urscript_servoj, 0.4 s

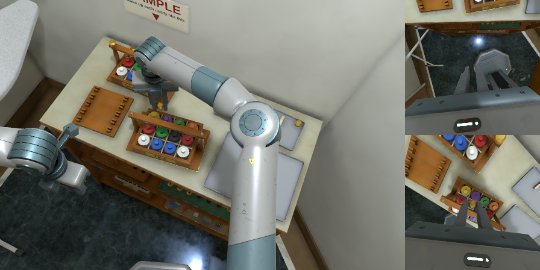R joints 104 6 -108 66 -70 81 -132, 705 7 168, 0 0 -100, 13 -99 0, 24. L joints 111 45 -87 137 -68 91 -100, 392 181 247, 0 0 -100, -23 -97 0, 17. Torso joints 659. Base. Camera 175 -137 1087, 43 0 -90, 7 -100 3
servoj([1.8182, 0.1075, -1.8826, 1.1527, -1.2293, 1.4188, -2.2961]) # right
rq_move(207) # right
servoj([1.9311, 0.7782, -1.5223, 2.3987, -1.1789, 1.5856, -1.7407]) # left
rq_move(221) # left
set_torso([0.659])
set_base([0.000, 0.000, 0.0000])

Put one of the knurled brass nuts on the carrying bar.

servoj([1.8027, -0.0536, -1.8383, 1.0576, -1.2325, 1.4433, -2.3691]) # right
rq_move(255) # right
servoj([1.9313, 0.7761, -1.5222, 2.3979, -1.1790, 1.5850, -1.7395]) # left
set_base([0.000, 0.000, 0.0004])
